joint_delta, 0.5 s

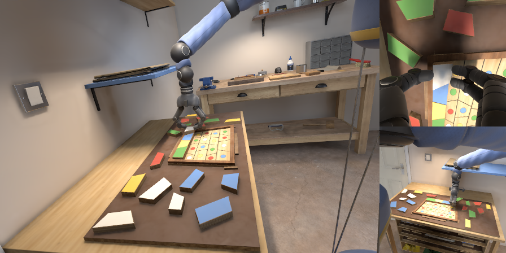R joints 80 66 -109 101 -61 -12 -39, 659 -522 57, 6 -2 -100, -95 30 -7, 35, tips 0 -30 159, 15 27 160, -15 27 160. Torso joints 904. Base. Camera 718 419 388, -6 -94 -32, -98 11 -16

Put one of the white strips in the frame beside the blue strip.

R489492499490512497497485t500507497i500494498m500494498 B500500500
